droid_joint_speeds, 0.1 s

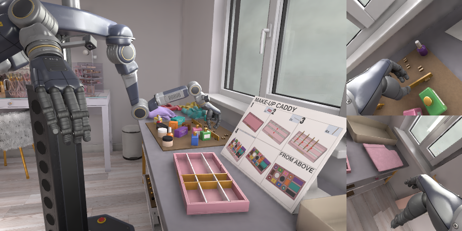R joints 81 69 -65 127 54 -100 48, 401 -331 1013, 0 0 -100, 94 -34 0, 96, tips 15 -12 123, 21 106 124, 4 106 125, -13 107 122, -28 104 102. L joints 73 25 -40 90 8 -73 14, 440 520 805, 0 0 -100, -72 -69 0, 15, tips 15 -32 125, 23 -62 126, 6 -62 125, -10 -41 66, -22 -39 60. Torso joints 558. Base. Camera 762 -610 1143, -43 87 -24, 89 45 2

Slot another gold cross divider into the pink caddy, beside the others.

[0.00, 0.00, 0.00, 0.00, 0.00, 0.00, 0.00, 0.00, 0.000, 0.000, 0.000, 0.000, 0.000, 0.000, 0.000, 0.000, 0.000, 0.000, 0.000, 0.000, 0.000, 0.000, 0.000, -0.01, -0.06, 0.00, -0.09, -0.04, 0.14, -0.01, 0.84, 0.000, 0.000, 0.000, 0.000, 0.000, 0.000, 0.000, 0.000, 0.000, 0.000, 0.000, 0.000, 0.000, 0.000, 0.000, 0.000, 0.000, 0.000, 0.00]
